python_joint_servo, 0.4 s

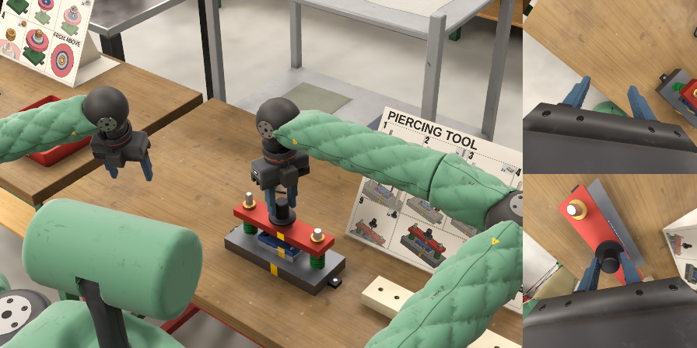R joints 102 19 -90 105 -78 91 25, 665 112 148, 0 0 -100, 87 -49 0, 37. L joints 96 81 -75 133 -92 99 71, 569 430 182, 28 10 -96, 36 -93 0, 68. Torso joints 544. Camera -406 -551 1149, 67 45 -59, 52 -85 -4
right.servo_j([1.788, 0.338, -1.571, 1.830, -1.365, 1.584, 0.434])
right.gripper.move(0.037)
left.servo_j([1.667, 1.416, -1.309, 2.318, -1.610, 1.725, 1.242])
left.gripper.move(0.068)
torso.move(0.544)

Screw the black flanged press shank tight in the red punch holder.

right.servo_j([1.741, 0.337, -1.517, 1.830, -1.396, 1.631, -0.473])
